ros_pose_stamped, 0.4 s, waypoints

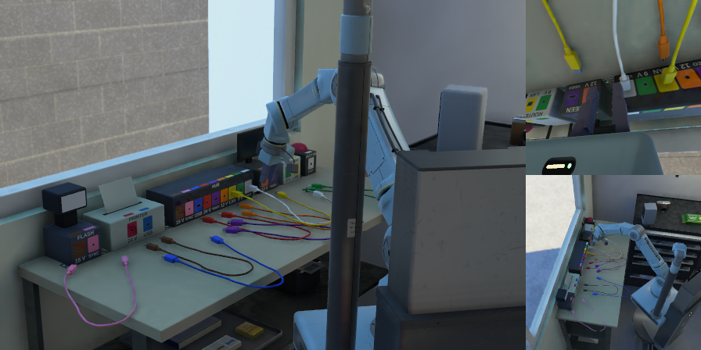R 705 180 68, 24 18 -95, -63 77 -2, 21. Base. Camera -1134 526 651, 94 -17 -29, -18 -98 1
pose: {position: {x: 0.7046, y: 0.1803, z: 0.0678}, orientation: {x: -0.333, y: 0.930, z: 0.045, w: 0.147}}
gripper: {position: 0.0214}
base: {forward: 0.0000, left: 0.0000, turn_left: 0.000}

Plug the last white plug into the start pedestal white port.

pose: {position: {x: 0.6940, y: 0.0216, z: 0.0576}, orientation: {x: -0.234, y: 0.936, z: 0.063, w: 0.256}}
base: {forward: 0.0000, left: 0.0001, turn_left: 0.000}
